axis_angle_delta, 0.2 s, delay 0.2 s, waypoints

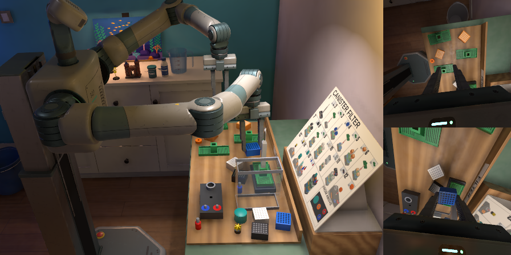R 675 8 937, 2 -24 -97, 99 15 -1, 52. L 566 242 1049, 0 0 -100, 100 1 0, 38. Base. Camera 513 -1119 1720, -5 85 -52, 100 2 -5

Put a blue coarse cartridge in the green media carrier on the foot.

right position: 3.6 0.2 -1.6; rotation: 0.05 -0.05 -1.00 7.5; gripper: 4.9
left position: 0.0 0.0 0.0; rotation: -0.97 0.12 -0.22 0.4
base: 0.0 0.0 0.0
